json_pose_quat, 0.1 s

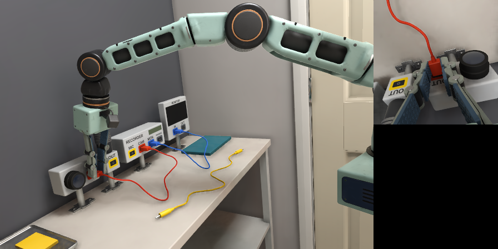R 567 510 103, 25 10 -96, -38 93 -1, 20. Camera -177 712 360, 80 -55 -23, -59 -80 -13
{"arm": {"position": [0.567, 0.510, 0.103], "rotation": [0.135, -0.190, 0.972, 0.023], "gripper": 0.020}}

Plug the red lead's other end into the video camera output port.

{"arm": {"position": [0.584, 0.517, 0.102], "rotation": [0.153, -0.191, 0.969, 0.031], "gripper": 0.000}}
